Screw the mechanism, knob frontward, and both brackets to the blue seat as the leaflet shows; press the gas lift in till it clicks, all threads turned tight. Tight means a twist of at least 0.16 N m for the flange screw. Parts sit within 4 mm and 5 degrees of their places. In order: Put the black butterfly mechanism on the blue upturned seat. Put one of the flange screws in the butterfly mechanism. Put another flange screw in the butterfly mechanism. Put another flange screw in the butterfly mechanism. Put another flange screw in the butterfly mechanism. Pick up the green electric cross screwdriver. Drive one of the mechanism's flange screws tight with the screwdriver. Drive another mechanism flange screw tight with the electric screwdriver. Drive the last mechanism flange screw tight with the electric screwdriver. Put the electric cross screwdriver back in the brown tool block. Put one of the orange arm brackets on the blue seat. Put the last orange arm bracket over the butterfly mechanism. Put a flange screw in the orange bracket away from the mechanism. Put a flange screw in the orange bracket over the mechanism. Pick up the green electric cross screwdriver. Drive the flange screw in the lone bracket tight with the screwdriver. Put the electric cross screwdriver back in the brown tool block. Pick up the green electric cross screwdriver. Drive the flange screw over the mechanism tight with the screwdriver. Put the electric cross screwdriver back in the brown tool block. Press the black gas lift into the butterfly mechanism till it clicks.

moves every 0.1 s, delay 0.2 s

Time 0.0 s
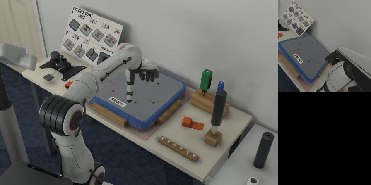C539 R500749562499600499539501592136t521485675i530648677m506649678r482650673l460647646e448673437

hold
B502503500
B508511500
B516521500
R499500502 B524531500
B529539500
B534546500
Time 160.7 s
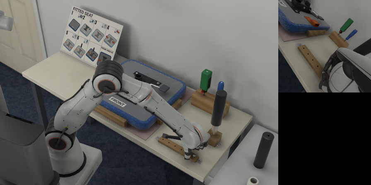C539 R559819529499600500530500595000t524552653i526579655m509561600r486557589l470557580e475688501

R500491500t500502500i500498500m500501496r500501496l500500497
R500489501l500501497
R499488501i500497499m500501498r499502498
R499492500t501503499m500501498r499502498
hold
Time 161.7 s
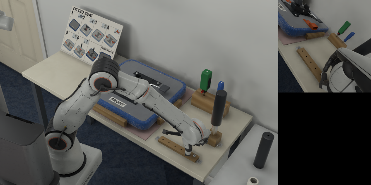C539 R559813529499600500530500595000t524553654i526578656m509563592r486560582l469558574e472686501

R479478513500502499500
R472473519500503500500
R467470522500503500500
R465468523501503501500
R464467523501504501500
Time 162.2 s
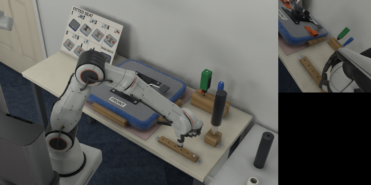C539 R547801537501600500534500594000t524553654i526578656m509563592r486560582l469558574e455677504

R464468523501504501500
R463467524501503501500
R465468524501503501500
R464471527501503501500
R463475530501503501500
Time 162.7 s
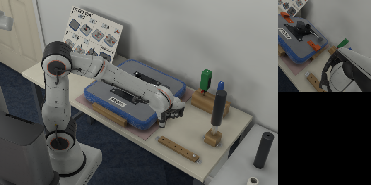C539 R528783549501600501541498591000t524553654i526578656m509563592r486560582l469558574e427672504

R464482533501504501500
R465488537501504501500
R466494540501503500500
R467497541502503500500
R467499542502503501500
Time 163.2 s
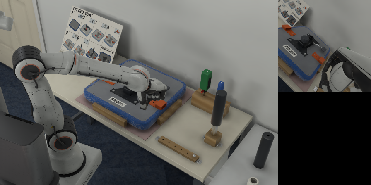C539 R506775570502600501548498588000t524553654i526578656m509563592r486560582l469558574e407673497

R467500541502503501500
R467499542502503500500
R468499540502503500500
R470501540502503500500
R472503541502503500500
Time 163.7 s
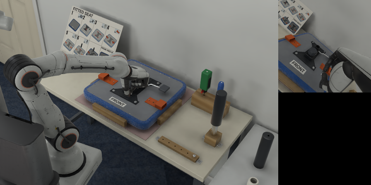C539 R490775589502600502553497585000t524553654i526578656m509563592r486560582l469558574e408674488

R473506541502503501500
R476510542502503501500
R479514543502503500500
R481518545502503500500
R482520545502504501500
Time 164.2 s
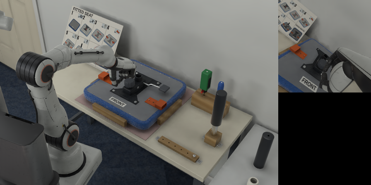C539 R476779612503600503558496581000t524553654i526578656m509563592r486560582l469558574e419672495

R483521545502504501500
R483522546502503500500
R484521545502503500500
R486521542502504500500
R488520536
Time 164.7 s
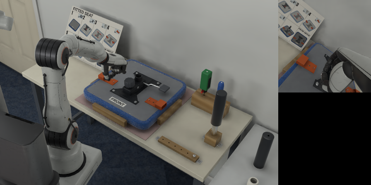C539 R464792639502600504564496576000t524553654i526578656m509563592r486560582l469558574e427673519

R492519525501502500500
R497517511
R501513502
R502507499
hold
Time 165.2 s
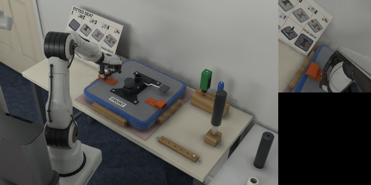C539 R461801648502600504566495575000t524553654i526578656m509563592r486560582l469558574e428677534

hold
R501499498501500499500
hold
hold
hold
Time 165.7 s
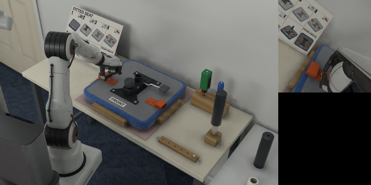C539 R461801648503600505566494575000t524553654i526578656m509563592r486560582l469558574e428677534

hold
hold
R501499499
hold
R501499499
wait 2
R501502499499501500500
R502504499
R501505500
R501504499
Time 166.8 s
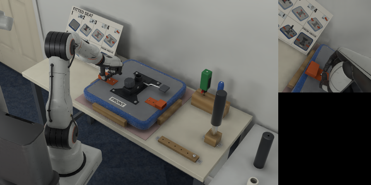C539 R462803648503600504567495574000t524553654i526578656m509563592r486560582l469558574e429677535

R500503499
R500503499
hold
hold
hold
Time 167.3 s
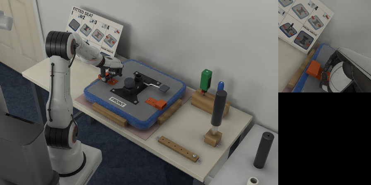C539 R462804648503600504567495574000t524553654i526578656m509563592r486560582l469558574e429678536

Rt500502499i500498499
Rt501500500i500499500
Rt500499500i500501500
Rt500498500i500502500
Rt500497500i500503500
Rt500497500i500503500
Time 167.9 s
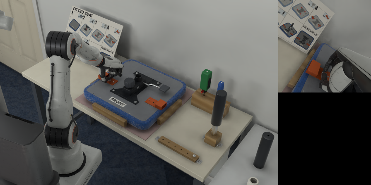C539 R462804648503600504567495574000t524552654i526579657m509563592r486560582l469558574e429678536

Rt500495500i499506500m500500503r500499503l500499502
Rt500497500m500499508l500500504
Rt500498500i499504500m500499510r500496506l501498507
Rr500496505l501499504
Rr500498505l500500502
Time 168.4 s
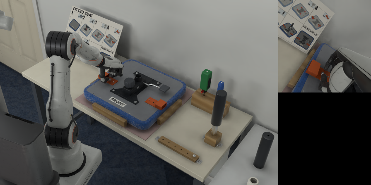C539 R462804648503600504567495574006t524547654i525587657m509562602r486557588l469557580e429678536

Rm499500503l500500502
R501494498r500501502
R502484497m500500502r500501502
R508476489500499500500r500501502l501499502
R518473477499498500500r500501502
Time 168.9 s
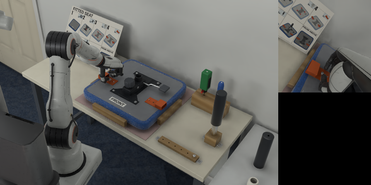C539 R463800647504600504566494574007t524546654i525588657m509561605r486556592l469556583e429677534

R526472467499497501500
R529471464500497501500
R530470462500497500500
R530471462499496500500
R530471463498496500500
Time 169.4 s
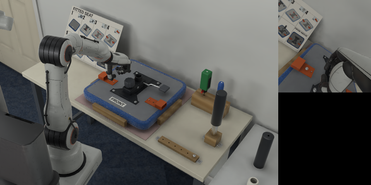C539 R475787632503600505563495578007t524546654i525588657m509561605r486557594l470556584e428672515

R530471463498497500500
R530474462499497500500
R532478459499496500500
R534484458498496500500
R535490457498497500500
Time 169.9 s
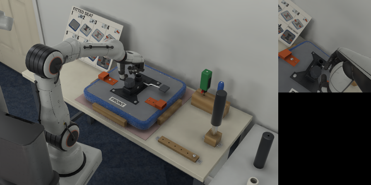C539 R492772612502600504557495582007t524546654i525588657m509561605r486557594l470556584e421672500

R535495456498497500500
R535499456498497500500
R535500456498497500500
R535501456498497501500
R535501456498496500500
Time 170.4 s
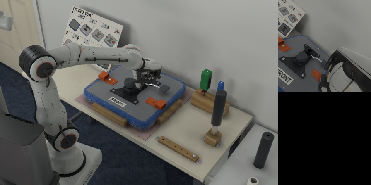C539 R513769587501600504551496586007t524546654i525588657m509561605r486557594l470556584e417672500

R535501457498496500500
R535503456498497500500
R535507457498497500500
R533514459498497500500
R531521460498497501500
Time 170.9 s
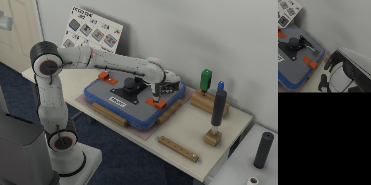C539 R533771564501600503544497590007t524546654i525588657m509561605r486557594l470556584e426672505

R529528463498496501500
R527533466498496500500
R526536467498497500500
R526535468499497499500
R525536468499497499500
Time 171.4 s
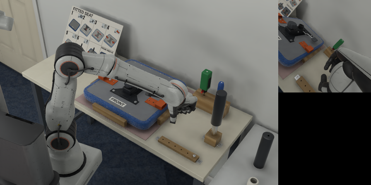C539 R547786547499600501539499592007t524546654i525588657m509561605r486557594l470556584e447675506

R525536468499497499500
R525536468499497500500
R525535469499497500500
R521533473499497499500
R515531480
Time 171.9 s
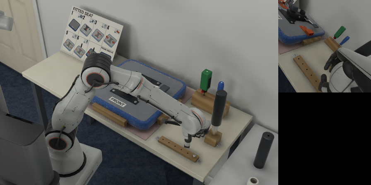C539 R563808528499600501532499595007t524546654i525588657m509561605r486557594l470556584e470685501

R509525489499499499500
R503520496
R500512499
hold
R499500500499500499500
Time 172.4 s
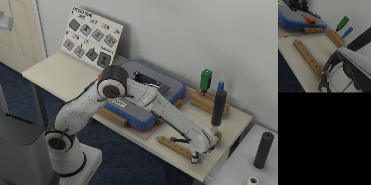C539 R567819523499600501530500595007t524546654i525588657m509561605r486557594l470556584e480692498

hold
hold
hold
R499499501
R499499502
hold
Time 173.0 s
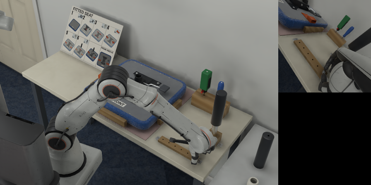C539 R566819523500600500530500595007t524546654i525588657m509561605r486557594l470556584e480691498

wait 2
Rt500505500i500495500
hold
Ri501495500
Rt500502500i501494499
Rt500502500
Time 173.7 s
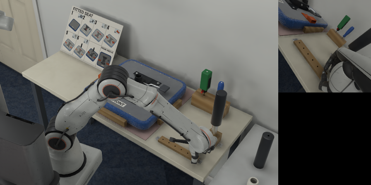C539 R566819524500600500530500595000t524551654i525584657m509561605r486557594l470556584e480691499

R499499500t500499500i500499500
R498499500t501501499i500498499m500500498r500500498l500500498
Rt501502498i500498498m500499495r500500496l501500496
R499498500t501504498i501496498r500500496l501501496
R499495501m500500495r500500496l501501496
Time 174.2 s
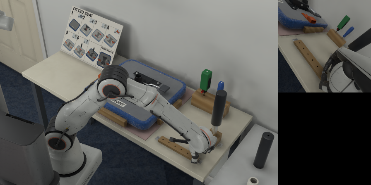C539 R566819524500600500530500595000t524551654i526580657m509562604r486557592l470556583e479691499

R499492501i500498500m500500495r500500496l501501497
R499491500m500500496r500501496l500501497
R499491500m500500496r500501496l500501497
R499489500t500503499m500501496r499501496l500501497
R500490500i501498499r499501497
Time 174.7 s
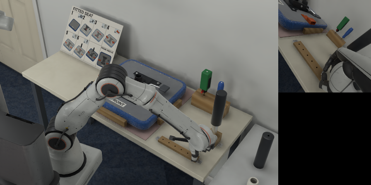C539 R566816524500600500530500595000t525553653i526578656m509561596r486557586l470557577e478690499

R500494500m500502498r499502498
Ri500497499l500500499
Rt500502500r500502499
Ri500497499
R497496503
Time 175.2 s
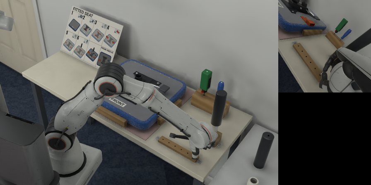C539 R566813524500600500530500595000t525554653i526578656m509563592r486559582l469558574e477689499

R494489508
R490480516501501500500
R486473525501502500500
R483469531501502499500
R481466534501501499500
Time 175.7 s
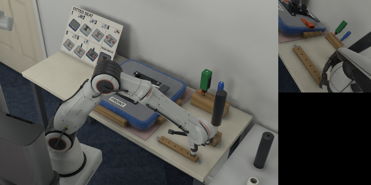C539 R563807529500600501531499595000t524554654i526578656m509563592r486560582l469558574e470685501

R479468536502501500500
R478472539502502500500
R477479542502502500500
R475486544502502500500
R474492546502501500500
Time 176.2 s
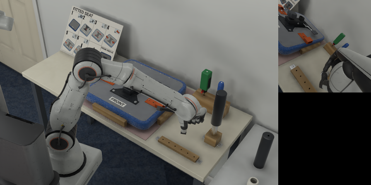C539 R553791548501600502535497594000t524554654i526578656m509563592r486560582l469558574e453677507

R474496546502501500500
R474498546503502499500
R475499545
R475500545502501500500t501503499i501497499
R475500546503502500500
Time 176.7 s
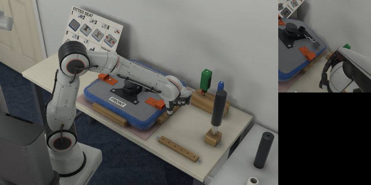C539 R537788576502600505538495592000t524554654i526578656m509563592r486560582l469558574e443674511

R474501545503502499500
R474504544503502499500
R479512537
R486523526502501499500
R493526514
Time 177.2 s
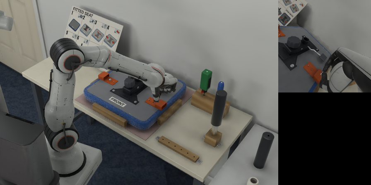C539 R523791599503600507541492591000t525554654i527578657m509563592r486560582l469558574e440674514

R497522504
R500513500
hold
hold
hold
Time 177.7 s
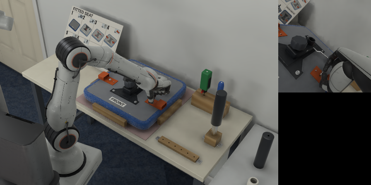C539 R521801603503600508541491591000t525554654i527578657m509563592r486560582l469558574e444675518

R500500499
hold
hold
hold
hold
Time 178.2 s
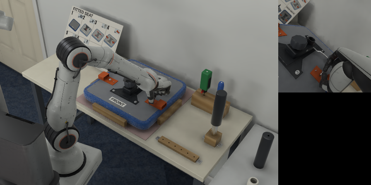C539 R521801603504600509541491591000t525554654i527578657m509563592r486560582l469558574e444675518

hold
R500500499
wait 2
R499499499
hold
R500502499
R500505499
R500506499
R500504499
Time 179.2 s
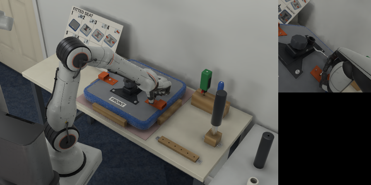C539 R521802603503600509541491591000t525554654i527578657m509563592r486560582l469558574e445675519

R499503499
R499503499
hold
R500500500
hold
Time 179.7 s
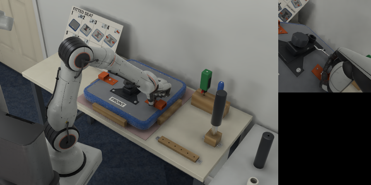C539 R521804602503600509541491591000t525554654i527578657m509563592r486560582l469558574e446676519

hold
hold
Rt500501500i500499500
Rt500499500i500501500
Rt500498500i500502500
Rt500498500i500502500
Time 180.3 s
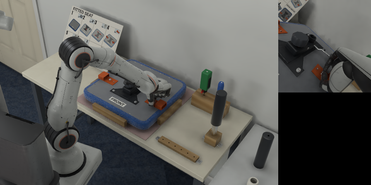C539 R522804603504600509541491591000t525553654i527578657m509563592r486560582l469558574e446676519

Rt500497500i500503500
Rt500494500i499507500m500499502r500499502l500499502
Rt500495500m500499507r500500504
Rm500499510r500500505l502496505
Rm499500508r500500505l502497505
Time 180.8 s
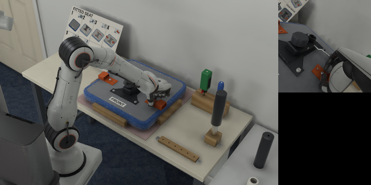C539 R522804603504600509541491591006t525547654i526586657m509562595r486559584l469557576e446676519

R499498499m499500506r500500505
R499489499r500500503l500500503
R501479500m500500502r500500503
R508470501m500500501r500499502l500500502
R515469502l500501502
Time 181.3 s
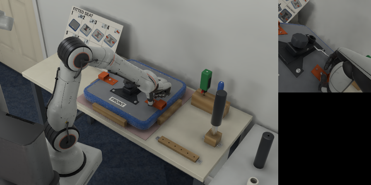C539 R522798603504600509541490591007t525546654i526587657m509562605r486559591l470554582e443675518

R518475503r500499502
R516485503l500501502
R509494502r500499501
Rr500499501
Rl501500500
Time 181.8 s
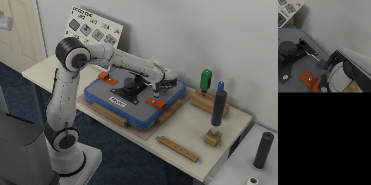C539 R529789604503600508541491591007t525546654i526587657m509562605r486558593l469555585e444675517

hold
Ri499500500
Rt500496506i499506506m500501505r500500501
Rt500480518i497525519m499504528r499497516l501498505
Rt498457522i500545520m497532559r498510552l501500535
Rt498452513i503545510m496576562r495563574l496533564
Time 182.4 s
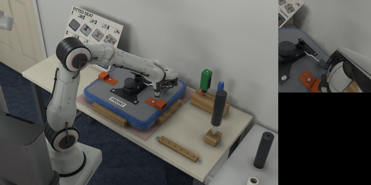C539 R529789604503600509541491591013t525543659i524592663m509562609r486557595l470555585e444675517

Rt499464502i503527500m497570537r497586555l488582554
Rt499482498i505514498m500543509l490585520
Rt499491498m501520500r501528500l495552494
Rt499496499i503504499r500515498l500517493
Ri501501500l500505497
